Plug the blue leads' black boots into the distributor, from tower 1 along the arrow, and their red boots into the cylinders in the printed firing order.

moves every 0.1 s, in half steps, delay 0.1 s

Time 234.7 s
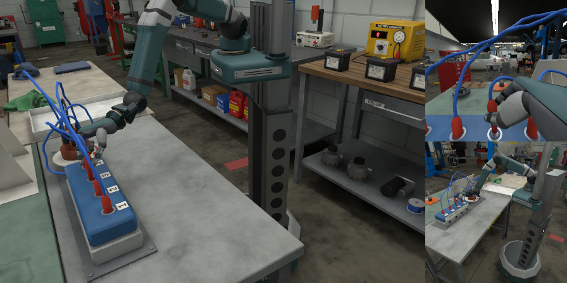C527 R414604442498567426405476481006t518532625i516560626m506545562e473505526

R500490500t501531487i506470486
R502492500t501527490i505474489
Rt501530488i506471487
R500498498t501527490i505474489
Rt501530488i506471487
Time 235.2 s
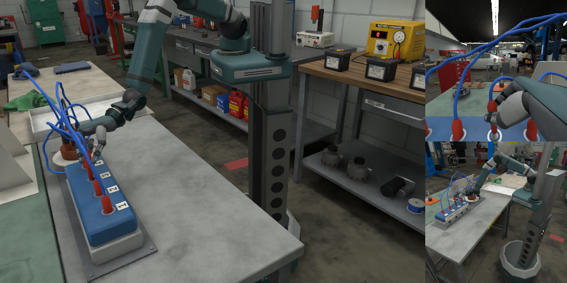C527 R414602442498568426405476481006t517531625i515560626m506545562e473503527

Rt501533486i506468485
Rt502534485i507467484
hold
Rt502534485
R500498500
R502498502
R505500505
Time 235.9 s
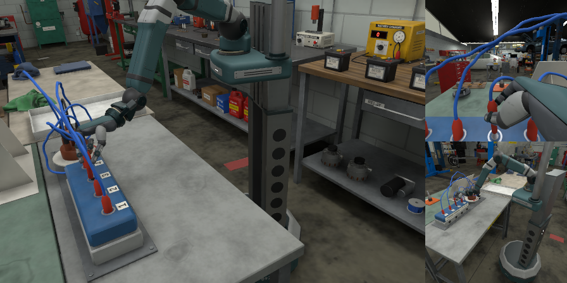C527 R414602442498568426405476481006t517532625i515560626m506545562e473503527

R505502505t501531487i506469486
R504502503t500524491i504476490
R502502500t500518495i503482494
R500506500t500518494
R500510500
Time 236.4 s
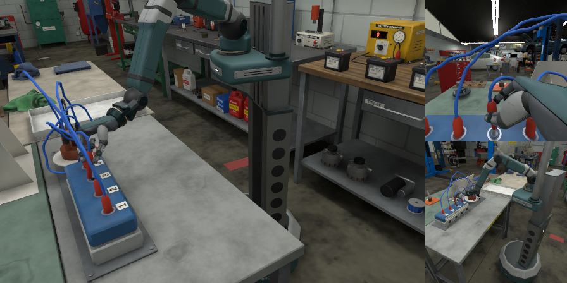C527 R415602443498568426405476481006t516532625i521560627m506545562e473503527

R500512500
R500510500
Rt501520494i504480493
Rt501523492i504477491
Rt501526490i504474489
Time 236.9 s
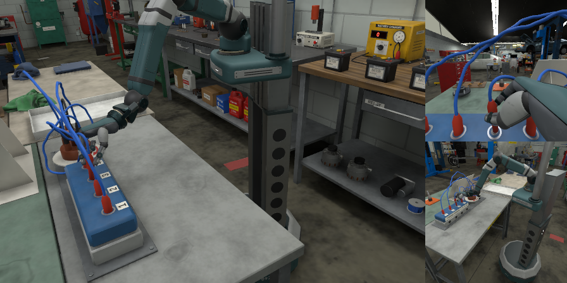C527 R415604443498567426405476481006t516531625i516560627m506545562e473504527

Rt501529489i504471487
R502502500t502533486i506467484
R502492500t503535485i506466483
R500488500t503535485
R500488500t502528489i505472488
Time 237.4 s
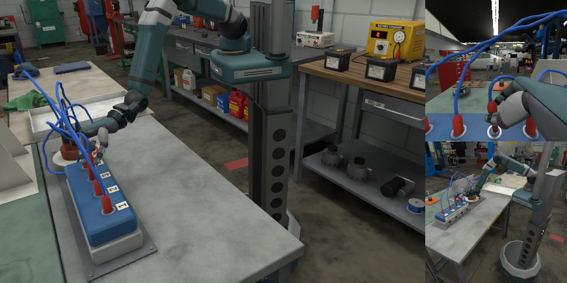C527 R415604443498568426405476481006t516531625i516560626m506545562e473503527

R500492500t501521493i504480492m500500499
R500496500t500519494i503482493
hold
Rm500500501
hold
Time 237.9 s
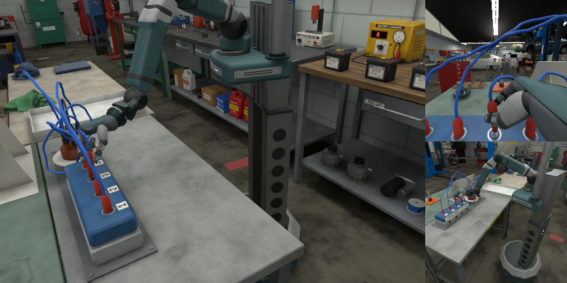C527 R415602443498568426405476481006t516531625i515560626m506545562e474502527

hold
R500498500
R500498500500500498500
R500500502499502492500
R499504504498506488500
R500506502499504490500
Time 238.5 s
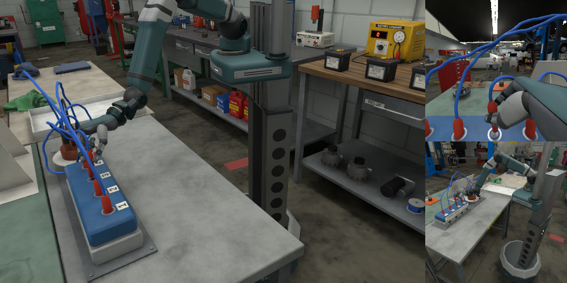C527 R415601443498568426404477481006t516531625i515560626m506545562e474502527

R502510500
R502512500
R500512500
hold
R500502502
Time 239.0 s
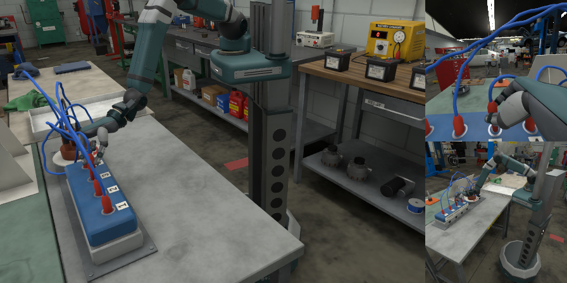C527 R415604443501567426403483483006t515531625i515560626m506545562e473503527

hold
R500500500
R500502500t501518494i503483494
R498512500t501517495i503484495
R498520502t501516495i503485495
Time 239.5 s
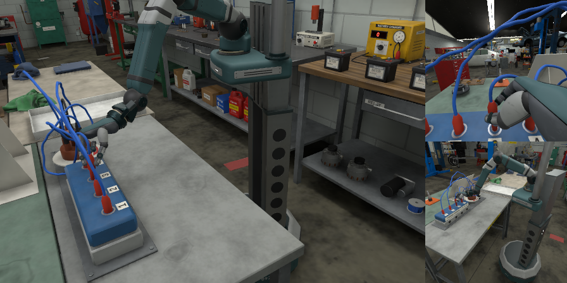C527 R415604443501567426403483484007t515531625i515560626m506545562e473503527

R496522501t501515496i502486496
R496522501500500500500i502485495
R498518502t499517495i502483494
R500514502t499518494i503481493
R500514500t498520494i503480493
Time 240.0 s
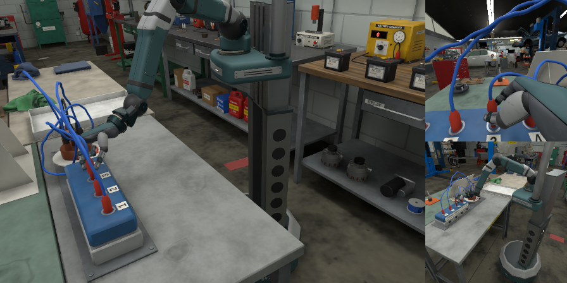C527 R414608443500567426403482484006t518531625i516561626m506545563e472507526

Rt498522493i503478492
Rt498523492i503477491
hold
hold
hold
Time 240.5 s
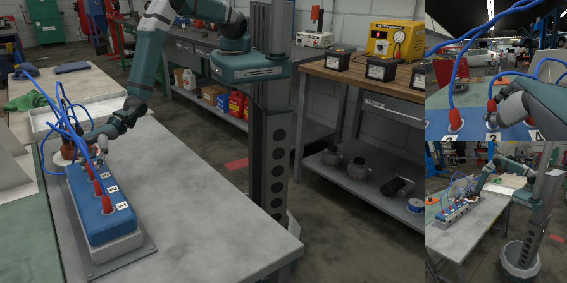C527 R414609443500567426403482484006t519532625i520560627m506545563e472508526

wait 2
Rt499517495i496479492
Rt500506498i498494498
R498498500t500499500i500501500
Rt500497500i502503500
Rt500495500i502505500
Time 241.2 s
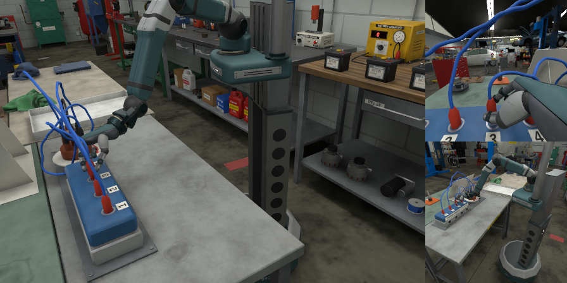C527 R414610444500567426403483484007t520531625i523561627m506545563e472508526

Rt497493499i498509499m500499505
Rt496495499i495506499m500498507
Rt496499499i494503499m500499508
Ri494499499m500500506
R500500500503500496500t499502500m500500505
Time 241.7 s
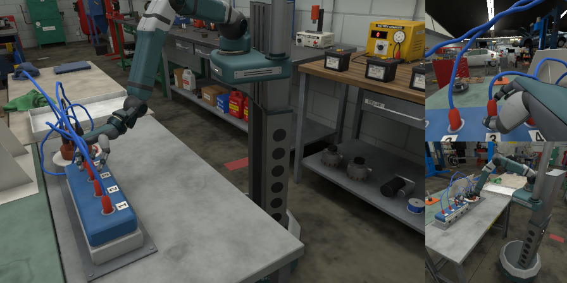C527 R414610443500567426403482484017t517524624i520569626m506543569e472508526

R500498500505500493500t499501500i497499499
R498496500510502489500i498499500
R496496499512502486500
R494496499514502486500
R496494499514500488500
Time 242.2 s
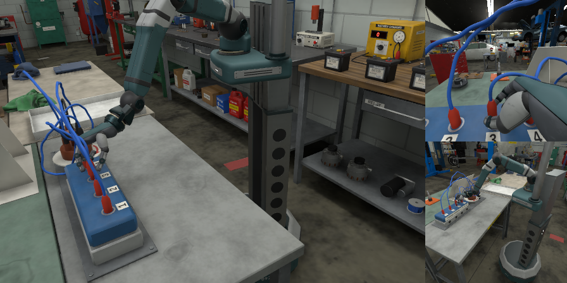C527 R414609443505572430402491484014t515526624i515568625m506543574e472505527

R498496500512500490500
R498498500507500493500
hold
hold
hold
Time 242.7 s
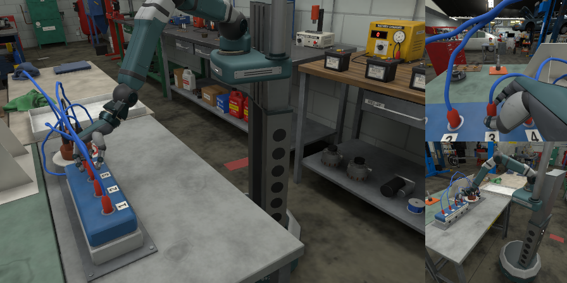C527 R413609443510577436401500484014t515526624i515567626m506543574e473503527

R500498500t500504500i500494500
hold
Rt500504500i501494500
Rt500499500i501494500
Rt500501500i501498500
Rt501516495i502483494m500500499
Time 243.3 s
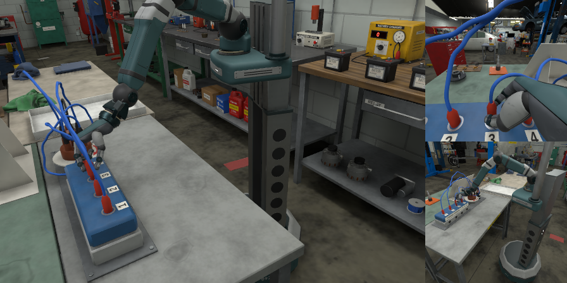C527 R413609444510577436401500484009t515528624i516562626m506543574e473503527

Rt503532488i505470485m500500497
Rt505541481i508462478
Rm500500497
Rm500500497
R500504500m500500497
R502512502t505540481i508462478m500500497
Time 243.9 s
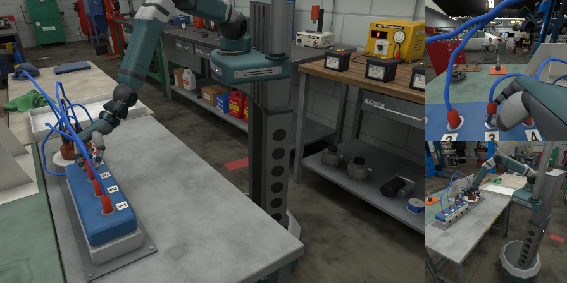C527 R413609443510577436401500484006t515530624i516559625m506544570e473503527

R504520503
R504528503t504540480m500500497
R504534501
R504540501
R504546503m500500497
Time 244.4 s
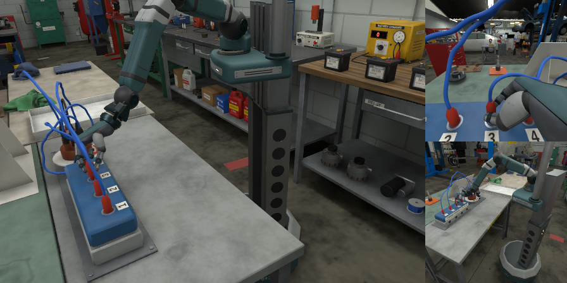C527 R413610444509576435401499484005t518531624i516559625m507544566e472505527

R504542501
R506532501
R504530501m500501499
R502520500
R500504498505500497500
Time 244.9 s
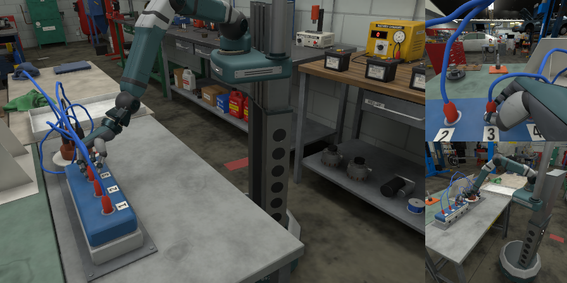C527 R413614444509576435401499484006t519531624i516559625m507544563e471508526

R500496498
R500496498
hold
R500496500
hold
hold
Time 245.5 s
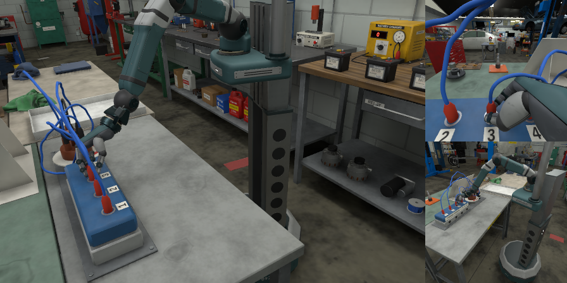C527 R413613444510577437401500484006t517530624i516559625m507545563e472507526

hold
R500494498
hold
Rt505541480
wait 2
R500496500t502522493i504479492
R500498500t500501500i500500501
Rt500498500i499502500
R502496498t499497499i497504499
R501486508t499492499i498511499m500500502
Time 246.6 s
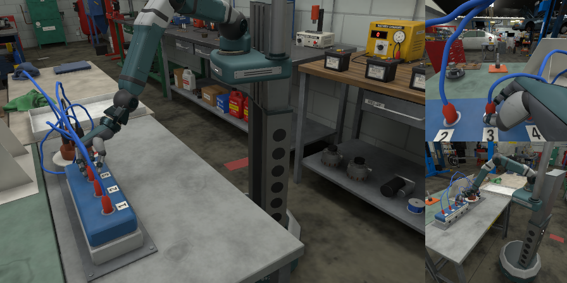C527 R413613444510577437401500485009t518528625i518559626m507545563e472507526

R501474522500502500500t498488499i498517499m500497504
R503460535500504500500t498491500i499513500m500499507
R508452544t499497500i500506500m500500506
R527452552m500501507
R546460557502500502500
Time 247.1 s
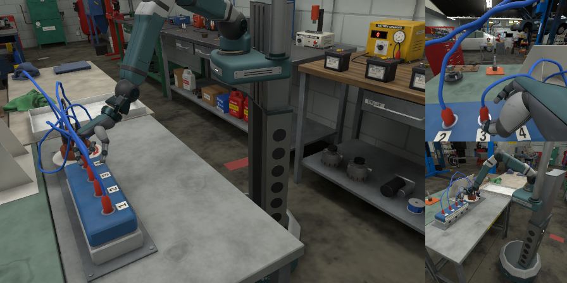C527 R413605450509577436401500487028t515517624i515576625m507543569e473498531

R558468559499498504500
R562470561499496504500
R553468570501498504500
R541466579501502504500
R524466584501506504500
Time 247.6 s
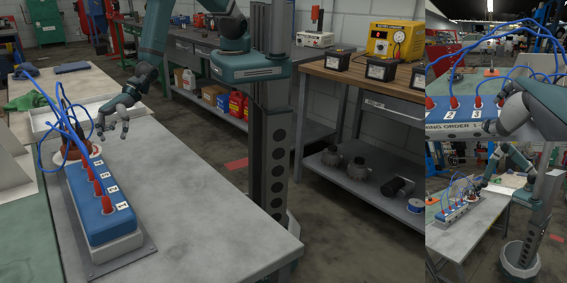C527 R427596468506577437401496485026t515518624i515575625m507544574e480481540

R508466588501508504500
R493464588501510506500
R485466589501512506500
R481466590503514505500
R479466588503514505500
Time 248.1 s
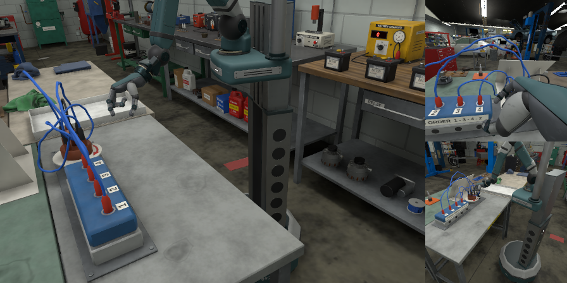C527 R428586491497577437401491493026t515518624i515575625m507544574e485470553

R480468582503514505500
R481472574501514504500
R486480555501510504500
R491488533502506502500
R495494518
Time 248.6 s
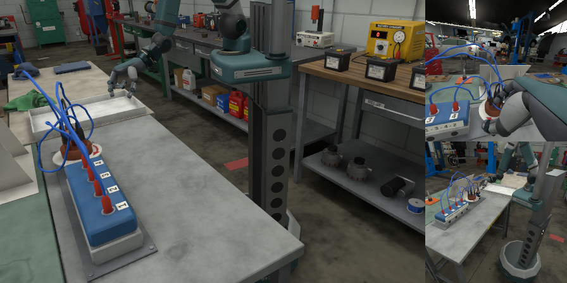C527 R423578511487578439401487505026t515518624i515575625m507544574e490463565

R497496510
R497498506
R497500504500500500500
hold
R500500500
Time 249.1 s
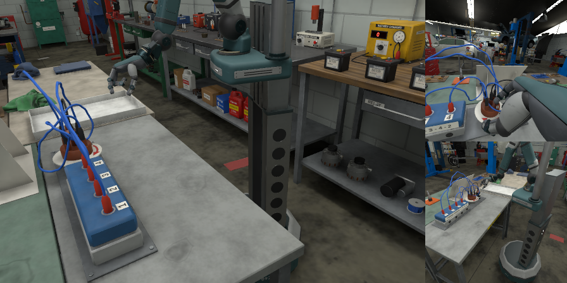C527 R423577514485579440401487507026t515518624i515575625m507544574e490462566

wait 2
R495506509498504500500t500505500i500495500
R485512522494510497500
R475520537492516497500
R469524548490520497500t500504500i500495500
R464530555488524496500
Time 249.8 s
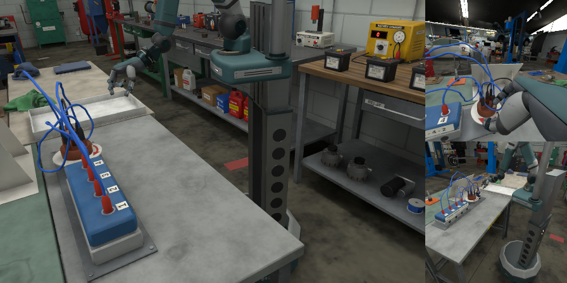C527 R419579518482577438402488514020t516522624i515571625m507544574e487463566

R457532559486526496500t500503500
R450536555486526496500t500501500i500498500
R444538551486524496500t500510498i501490498m500500499
R440540538488520498500t500503499i501496499m499500500
R436538525490516499500t500512497i501488497m500500498
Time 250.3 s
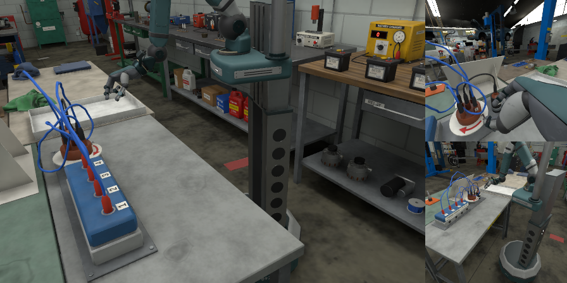C527 R407588532471570434407496536013t516526624i516565625m507544574e474471568

R436536513490514499500t499497501i499505501m500500501
R441530504492510499500
R456522500496506499500
R472514500
R486506502
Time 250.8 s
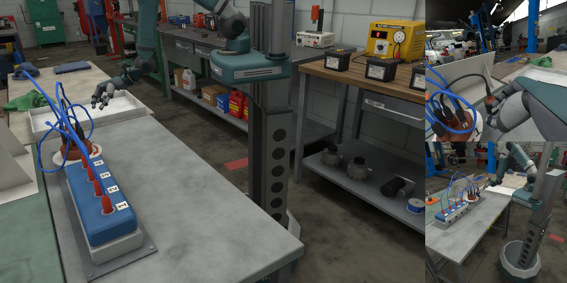C527 R391597534465565432411500546011t515528624i515565625m507544574e462482567

R494502501i500501500
hold
R498500500498500500500
hold
R500500500500500500500
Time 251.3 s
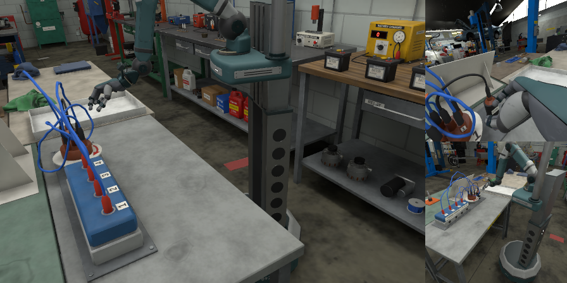C527 R389598534465564432412501547013t515527624i515566625m507544574e461483567

hold
hold
R487502492
R472506484
R463508479500498500500
R459508476
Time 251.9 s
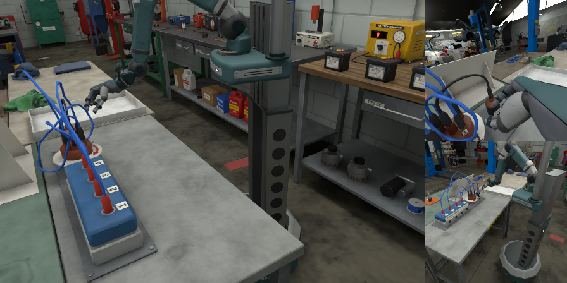C527 R385599532465564432411501546013t515527624i515567625m507544574e460485566

R460508472500498500500
R462506468500496500500
R467506465500496500500
R471504462500496500500
R475504462500494500500
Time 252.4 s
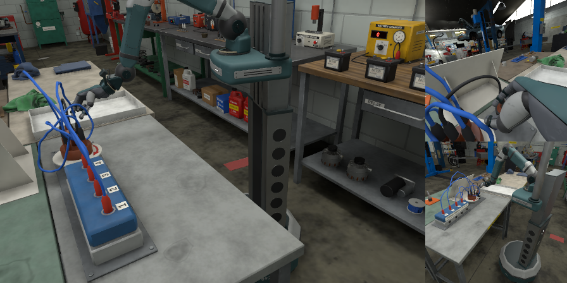C527 R375601523467564431410501543013t515527624i515567625m507544574e457490563

R479502465
R483504463500494500500
R485504462500494502500
R489504462500494502500
R493506465500496500500t501499500
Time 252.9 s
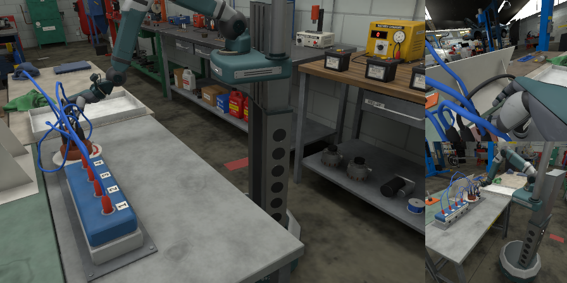C527 R370602512471564429408500539013t515527624i515567625m507544574e455495559

R496508469500496500500
R498510473500496500500
R497512477
R497512481500498500500t503498501
R495510489
